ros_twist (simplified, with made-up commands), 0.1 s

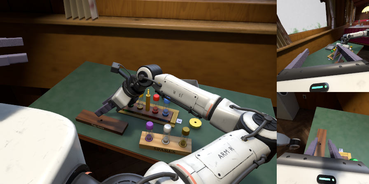R 466 -39 75, 12 68 -72, 98 -18 0, 46. L 423 177 313, 65 -75 -12, -75 -66 2, 128. Base. Camera -40 -273 563, 78 15 -60, 19 -98 0

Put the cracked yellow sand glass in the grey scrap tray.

right_twist: {linear: {x: 0.098, y: -0.136, z: 0.139}, angular: {x: 0.05, y: -0.03, z: 0.00}}
right_gripper: {position: 0.038}
left_twist: {linear: {x: 0.000, y: 0.000, z: 0.000}, angular: {x: 0.00, y: 0.00, z: 0.00}}
left_gripper: {position: 0.128}
cmd_vel: {linear: {x: 0.000, y: 0.000}, angular: {z: 0.00}}
